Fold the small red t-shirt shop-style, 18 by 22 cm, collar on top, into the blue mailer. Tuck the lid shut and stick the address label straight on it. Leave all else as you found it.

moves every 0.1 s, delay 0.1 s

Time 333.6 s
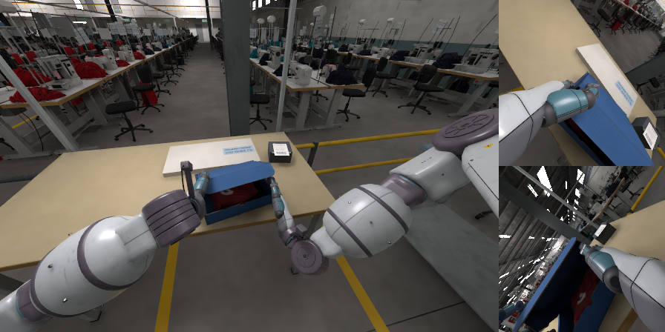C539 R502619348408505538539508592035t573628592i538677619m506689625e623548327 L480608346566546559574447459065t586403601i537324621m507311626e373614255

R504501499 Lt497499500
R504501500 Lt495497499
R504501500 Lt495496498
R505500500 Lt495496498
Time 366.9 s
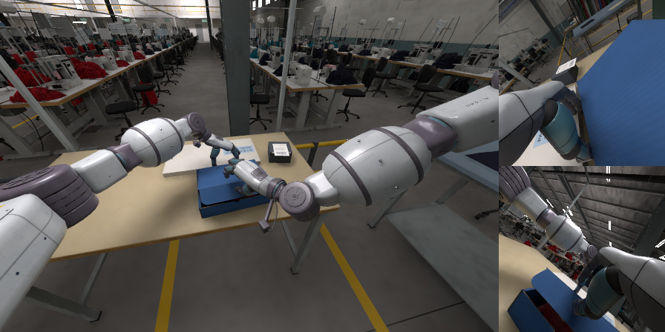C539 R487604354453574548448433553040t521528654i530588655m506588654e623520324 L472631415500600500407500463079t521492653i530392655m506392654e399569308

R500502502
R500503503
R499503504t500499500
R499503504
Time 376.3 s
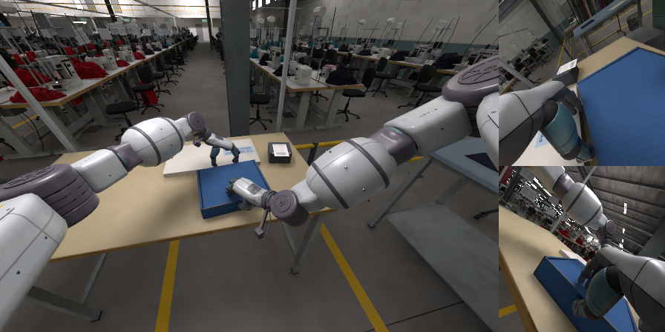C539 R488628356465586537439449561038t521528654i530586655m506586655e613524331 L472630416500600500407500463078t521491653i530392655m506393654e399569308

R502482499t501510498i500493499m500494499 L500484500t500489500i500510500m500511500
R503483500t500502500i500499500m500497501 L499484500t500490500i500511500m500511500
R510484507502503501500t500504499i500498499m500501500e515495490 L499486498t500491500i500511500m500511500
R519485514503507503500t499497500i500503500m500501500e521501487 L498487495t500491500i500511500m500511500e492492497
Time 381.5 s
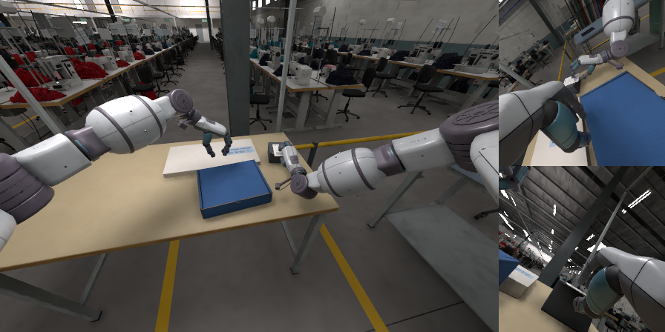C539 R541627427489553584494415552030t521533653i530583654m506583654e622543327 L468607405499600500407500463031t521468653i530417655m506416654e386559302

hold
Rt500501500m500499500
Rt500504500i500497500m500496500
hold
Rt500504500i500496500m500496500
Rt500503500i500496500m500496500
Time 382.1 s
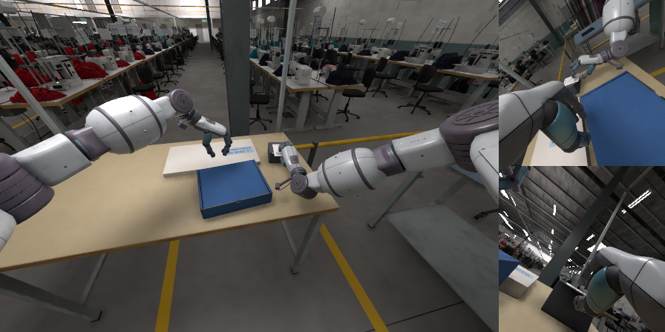C539 R541627427489553584494415552023t521537653i530580654m506580654e622543327 L468607405500600500407500463031t521468653i530417655m506416654e386559302

Rt500503500m500496500
Rt500503500i500496500m500496500
Rt500503500i500496500m500496500
Rt500503500i500496500m500496500
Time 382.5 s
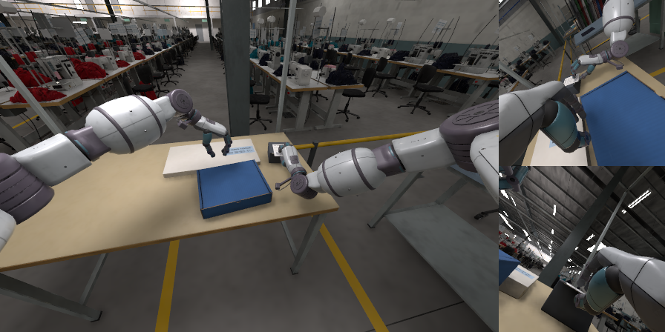C539 R541627427489553584494415552015t522540653i530576654m506575654e622543327 L468607405500600500407500463031t521468653i530417655m506416654e386559302

Rt500503500i500496500m500496500
Rt500503500i500496500m500496500
Rt500503500i500496500m500496500
Rt500503500i500496500m500496500
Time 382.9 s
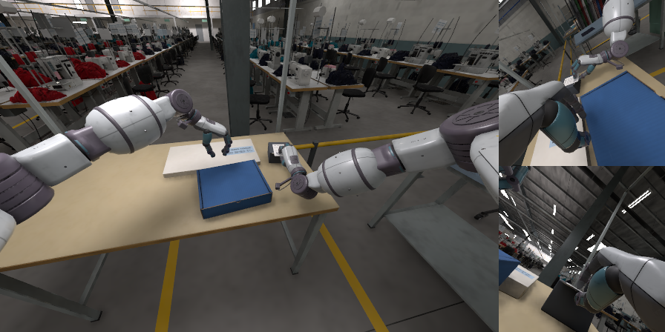C539 R541627427489553584494415552007t522544653i530571654m506570654e622543327 L468607405500600500407500463031t521468653i530417655m506416654e386559302

Rt500503500i500496500m500495500
Rt500504500i500495500m500501500
Rt500501500i500499500m500500499
Rt500505498i500498498m500498498
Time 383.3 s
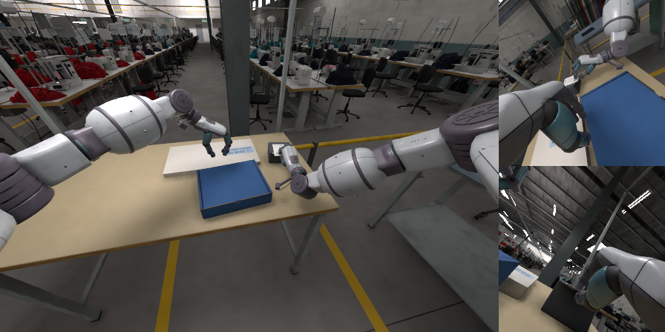C539 R541626427489553584494415552002t522546653i530568655m506568655e622543328 L468607405500600500407500463031t521468653i530417655m506416654e386559302

Rt501509497i500495497m500496499
Ri500494497
hold
hold
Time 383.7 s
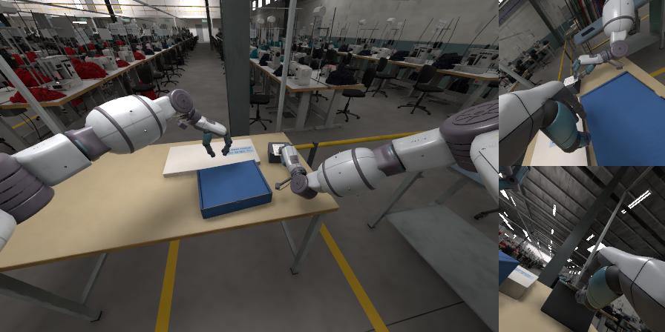C539 R541626427489553584494415552000t522548652i530568654m506567654e622543328 L468607405500600500407500463031t521468653i530417655m506416654e386559302

Rm500497498
R500500499500500500500
R500498498501500500500
R500497497502500500500
R500496496502500500500i499494498m501496499
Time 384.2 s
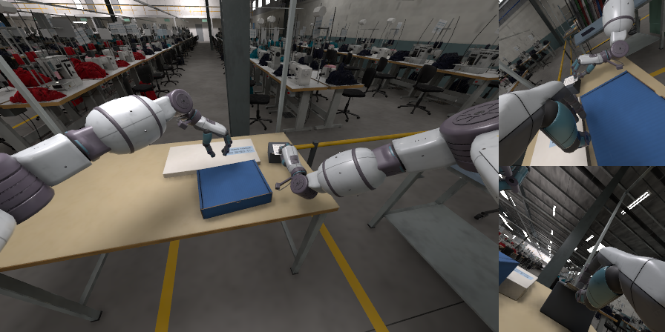C539 R542626427489552585494414551000t522549652i530567654m505567654e623543327 L468607405500600500407500463031t521468653i530417655m506416654e386559301

R500496495502500500500t500506498
R500495495502501500500
R500496496502501500500
R500496497502500500500
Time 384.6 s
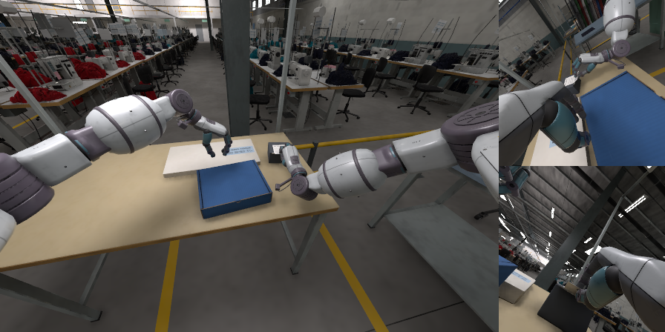C539 R542624426490549587494413549000t522549652i529566653m506566654e623543327 L468607405500600500407500463031t521468653i530417655m506416654e386559302

R500497497503500500500
R500496497503500500500
R500496497503500500500
R501496497503500500500
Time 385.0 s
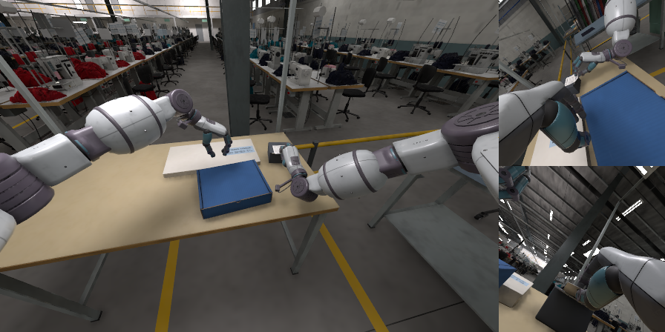C539 R542622424490546588494411545000t522549652i529566653m506566654e623543327 L468607405500600500407500463031t521468653i530417655m506416654e386559302

R501497497503500501500
R500497497503500501500
R500496497503500500500
R500496497503500500500
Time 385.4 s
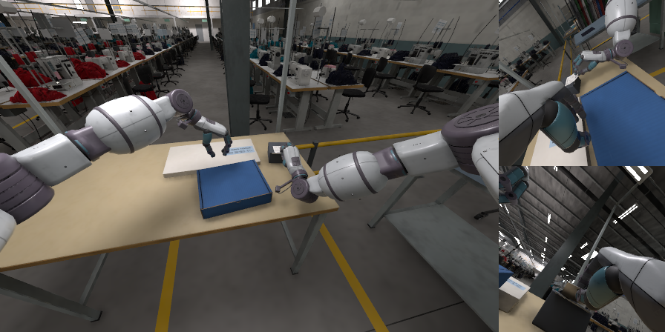C539 R542620423489542590495409542000t522549652i529566653m506566654e624544327 L468607405500600500407500463031t521468653i530417655m506416654e386559302

R500496497503500500500
R500497497503500500500
R500497497503500500500
R500497497502500501500
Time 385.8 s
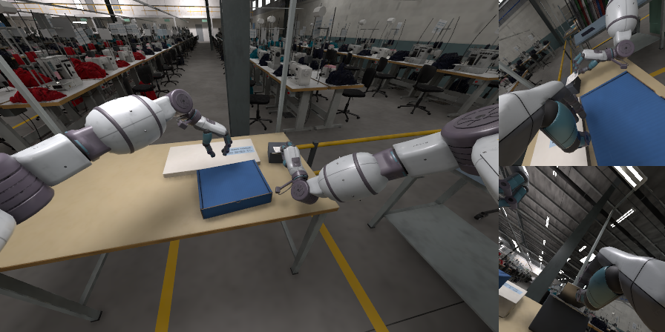C539 R542618422489538592495407538000t522549652i529566653m506566654e624544327 L468607405500600500407500463031t521468653i530417655m506416654e386559302

R500496497502500501500
R500496497503500500500
hold
hold
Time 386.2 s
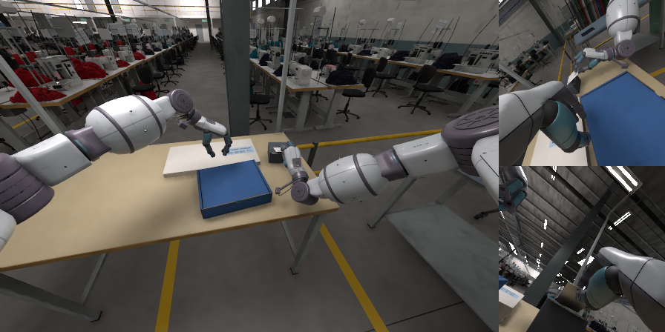C539 R542617421489535593496406534000t522549652i529566653m506566654e624545326 L468607405500600500407500463031t521468653i530417655m506416654e386559302

R500500500
hold
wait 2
R500494497499499500500
R499488494497499500500
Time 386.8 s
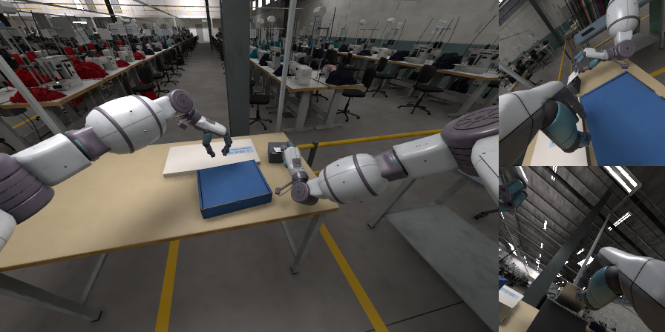C539 R542617421489534593496406534000t522549652i529566653m506566654e624545326 L468607405500600500407500463031t521468653i530417655m506416654e386559302

R500484492497499500500
R500484492497499500500
R500485492497499500500
R498485492497499500500
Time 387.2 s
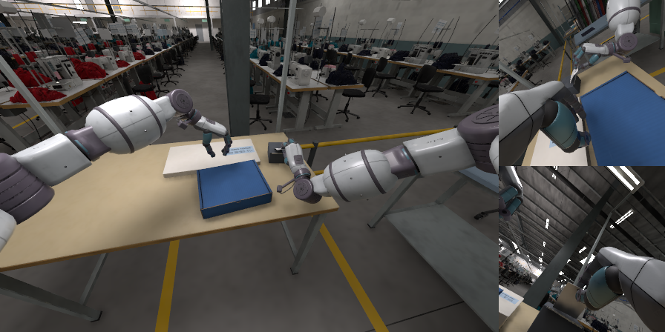C539 R542612418488538592495408538000t522549652i529566653m506566654e628540324 L468607405500600500407500463031t521468653i530417655m506416654e386559302

R491490487497498500500
R484494482498497500500
R480497479499496500500t500507498i500496499m500497498
R478497479499496500500
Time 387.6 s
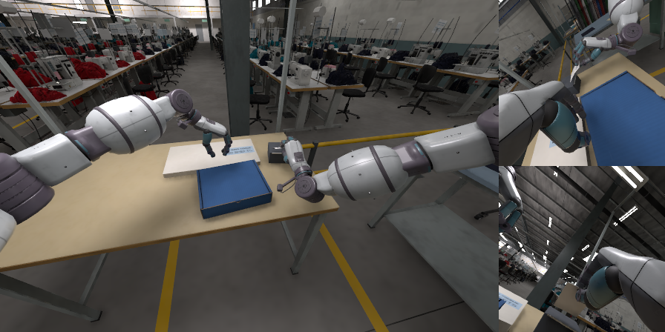C539 R538607412486542590494409541000t522549652i529566653m506566654e631537321 L468607405500600500407500463031t521468653i530417655m506416654e386559302

R479497479498496500500
R479497479498496499500
R479497479499496499500
R479497479499496500500
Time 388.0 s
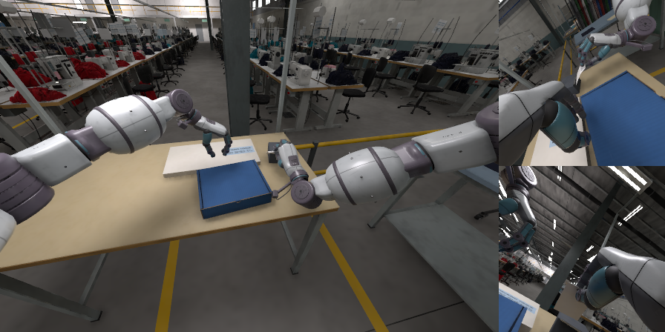C539 R530606403481544588491410543000t522549652i529566654m506565653e630536322 L468607405500600500407500463031t521468653i530417655m506416654e386559302

R479497479498496500500
R479497479498496500500
R479497479498496500500
R479498480498497500500
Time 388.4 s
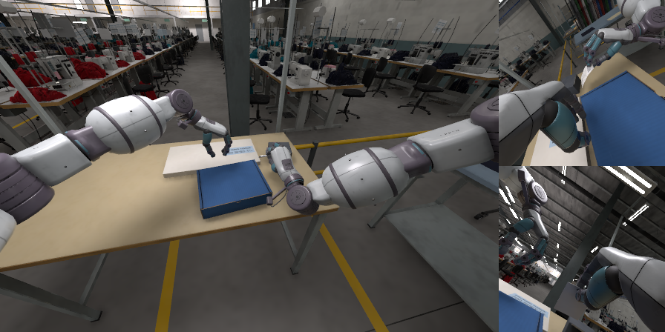C539 R521605394476546586488411544000t522549652i529566654m506565653e628535324 L468607405500600500407500463031t521468653i530417655m506416654e386559302

R477500483499497500500
R475503485499497500500
R475504487499497499500
R475504488499497499500
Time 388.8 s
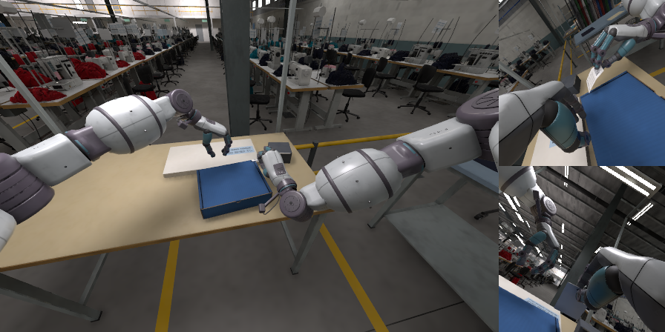C539 R511605386473547584486412545000t522549652i529566654m506565653e623535327 L468607405499600500407499463031t521468653i530417655m506416654e386559302

R475504488500497500500
R475504487499497500500
R475504487499497500500
R475503487499497500500
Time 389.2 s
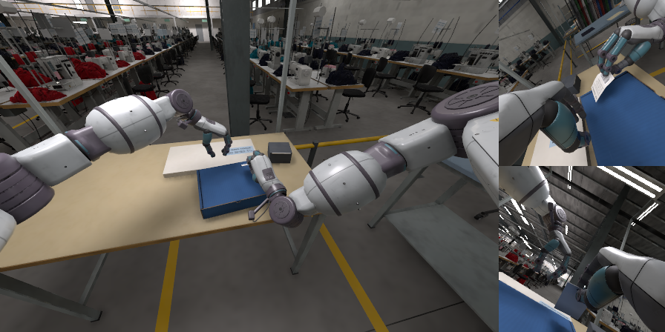C539 R501606381470549582484413546000t522549652i529566654m506565653e615537332 L468607405499600500407499463031t521468653i530417655m506416654e386559302

R475504487499497500500
R474504487499497500500
R474504487500497499500
R477504488500497499500
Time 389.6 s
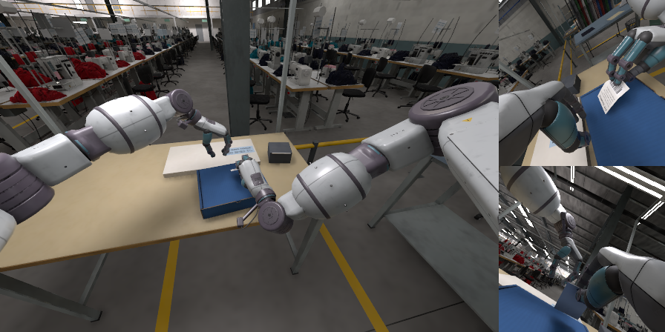C539 R490608375466550580482413546000t522549652i529566654m506565653e606539336 L468607405499600500407499463031t521468653i530417655m506416654e386559302

R485503492
hold
hold
hold
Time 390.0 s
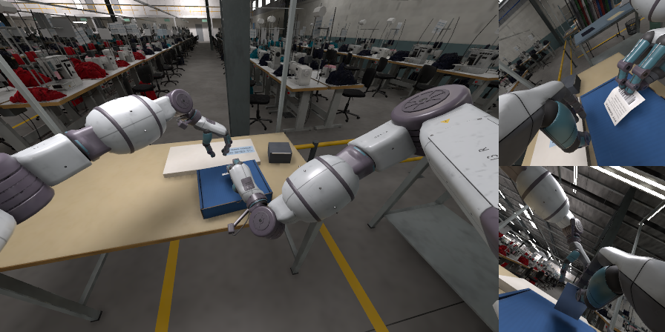C539 R484609371465550579480413546000t522549652i529566654m506565653e601540339 L468607405500600500407500463031t521468653i530417655m506416654e386559302

hold
hold
R500500502499500501500
R500500505
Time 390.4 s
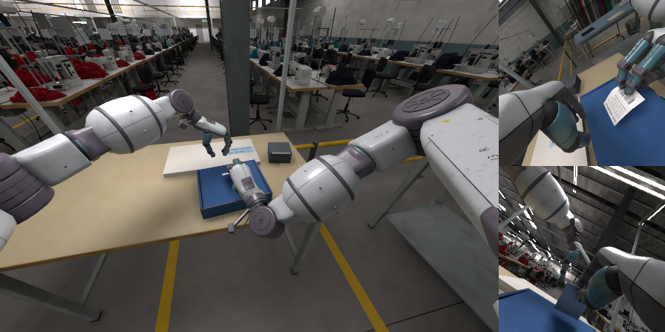C539 R484609372465550579480413546000t522549652i529566654m506565653e601540338 L468607405500600500407500463031t521468653i530417655m506416654e386559302

R500501506500500502500
R499501506500499502500
R499502506499499502500
R500500506
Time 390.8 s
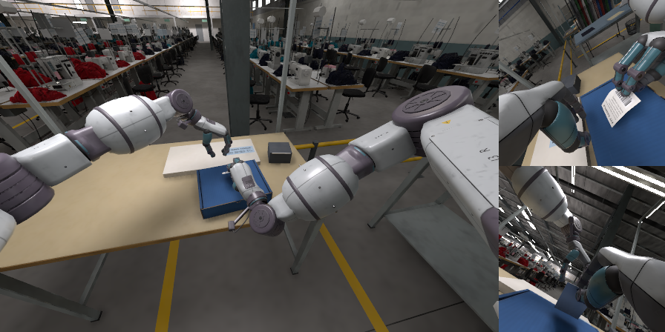C539 R484609374463550578482413546000t522549652i529566654m506565653e601541338 L468607405500600500407500463031t521468653i530417655m506416654e386559302

R500501506500500502500
R500501506500500502500
R499502506
R499501506499500501500
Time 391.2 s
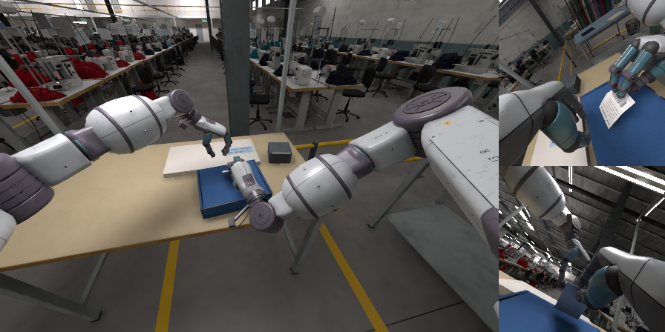C539 R483610376462549578484413547000t522549652i529566654m506565653e601541338 L468607405500600500407500463031t521468653i530417655m506416654e386559302

R500501505499500502500
R500503502
R500504500
R500505499
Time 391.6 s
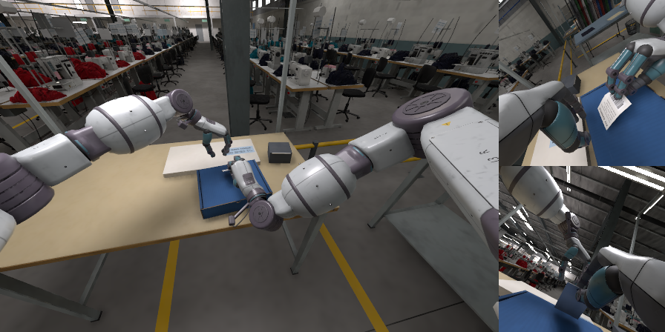C539 R483611378461549578485413548000t522549652i529566654m506565653e602542338 L468607405500600500407500463031t521468653i530417655m506416654e386559302

R500505500
R500505500
R500505499
R501505498
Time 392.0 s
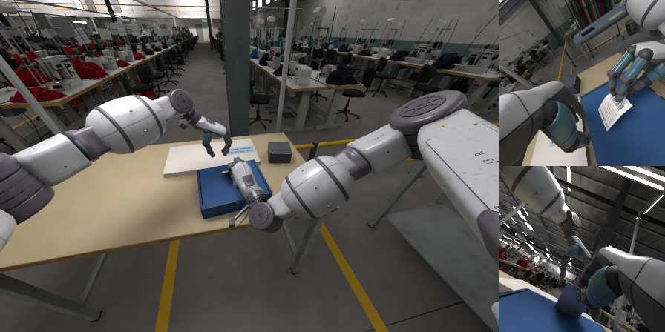C539 R483613378461549578485413548000t522549652i529566654m506565653e601543338 L468607405500600500407500463031t521468653i530417655m506416654e386559302

R501505497
R501505497
R501505497
R501505498499500499500
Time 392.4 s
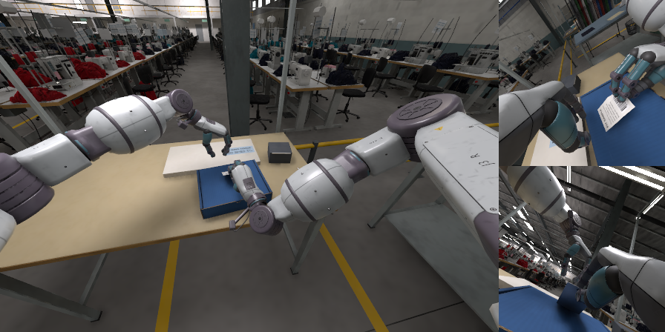C539 R484615377461549578485413548000t522549652i529566654m506565653e601545338 L468607405500600500407500463031t521468653i530417655m506416654e386559302

R501505498
R501505497
R501505497499500500500
R501505497498500500500
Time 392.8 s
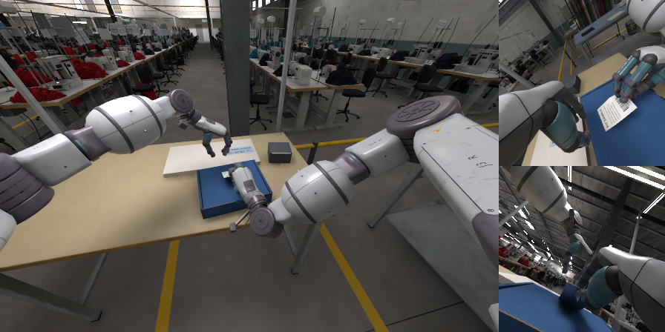C539 R484617376461551577484414549000t522549652i529566654m506565653e600546338 L468607405500600500407500463031t521468653i530417655m506416654e386559302

R501505498498500500500
R500505498498500499500
R500504498498500499500
R500504498497500499500
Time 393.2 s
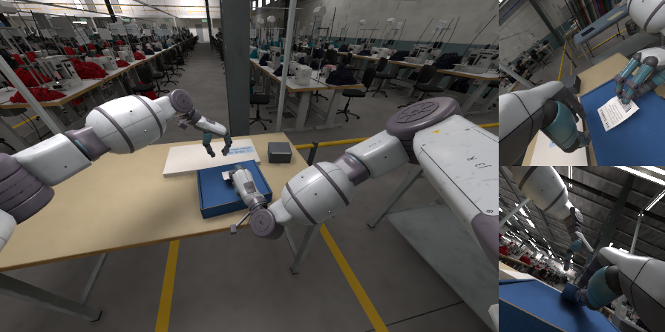C539 R484619375462553576484416551000t522549652i529566654m506565653e601546338 L468607405500600500407500463031t521468653i530417655m506416654e386559302

R501505498
R501504499497500499500
R500503499497500499500
R500502500497500499500
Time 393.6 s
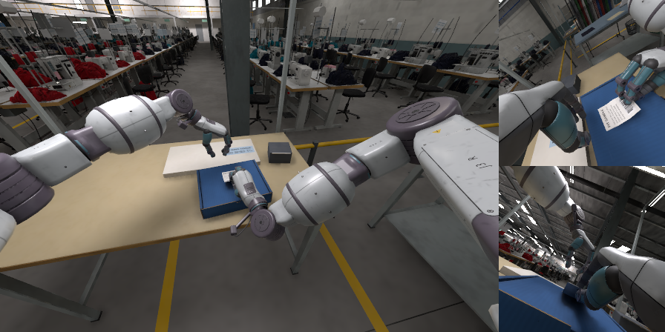C539 R485621374462556573483418554000t522549652i529566654m506565653e601546338 L468607405500600500407500463031t521468653i530417655m506416654e386559302

R500503500497500499500
R500503500497500499500
R500503500497500499500
hold
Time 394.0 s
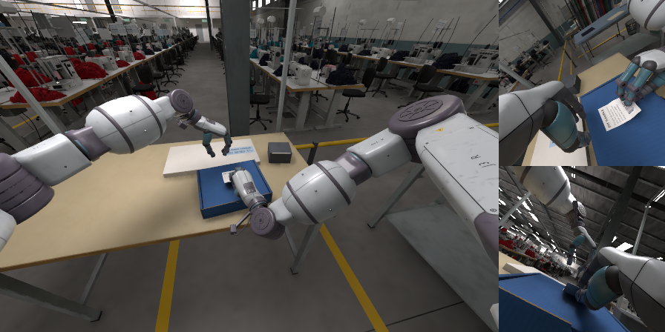C539 R485622374463560571482420558000t522549652i529566654m506565653e601545338 L468607405500600500407500463031t521468653i530417655m506416654e386559302

hold
L504506496501500500500
L509513492502500499500e495505495
Re503502499 L511517490502500499500
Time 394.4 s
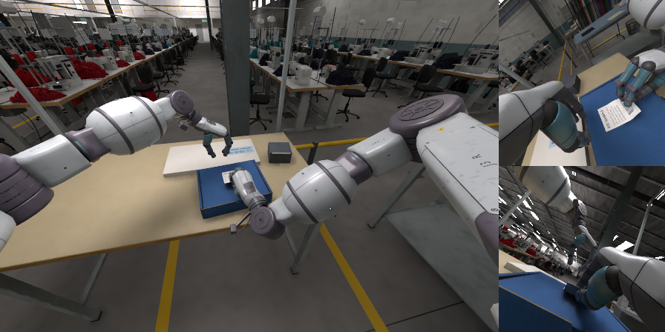C539 R485623374463561570481421558000t522549652i529566654m506565653e601545338 L469608404500600501407500463031t521468653i530417655m506416654e385559301

L510515491502500499500
L510517491502500499500
L511516491502500499500
L511517491502499499500
